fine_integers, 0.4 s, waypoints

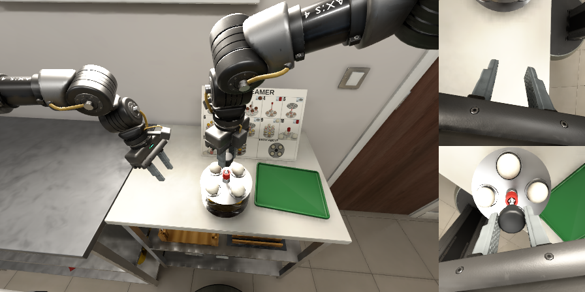R 450 16 223, 1 -1 -100, 80 -60 1, 34. L 447 211 143, -8 -34 -94, -97 24 0, 38. Base. Camera 132 8 583, 71 7 -70, 9 -100 0
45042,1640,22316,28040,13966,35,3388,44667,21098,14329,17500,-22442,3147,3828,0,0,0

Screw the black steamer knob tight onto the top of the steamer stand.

45020,1645,21454,28055,14138,72,43,44633,21087,14341,17502,-22446,3147,3828,7,1,1
